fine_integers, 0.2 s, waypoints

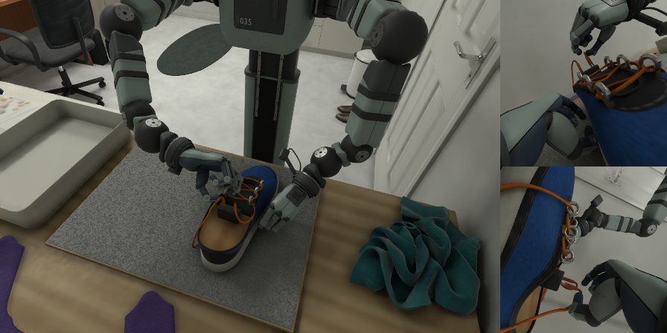R 623 88 147, 70 59 -40, -52 81 28, 7, tips 14 25 90, 15 54 92, 6 36 62, -8 34 55. L 578 155 35, 33 -47 -81, -90 11 -43, 7, tips 15 -26 90, 15 -53 92, 6 -36 62, -8 -34 55. Base. Camera 939 224 582, -68 -19 -71, -30 95 3
62326,8788,14718,-4046,20040,6452,741,1442,2511,9021,1467,5378,9159,564,3646,6238,-802,3353,5500,57769,15458,3505,18436,-23149,9435,661,1457,-2552,9046,1473,-5301,9199,558,-3645,6189,-804,-3360,5536,0,0,0

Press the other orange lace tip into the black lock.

62307,8777,14722,-4048,20038,6441,394,1442,2811,9021,1467,4978,9159,563,3652,6255,-805,3398,5436,57758,15458,3506,18436,-23148,9437,691,1465,-2572,9045,1473,-5297,9196,556,-3638,6130,-802,-3369,5509,-1,2,4
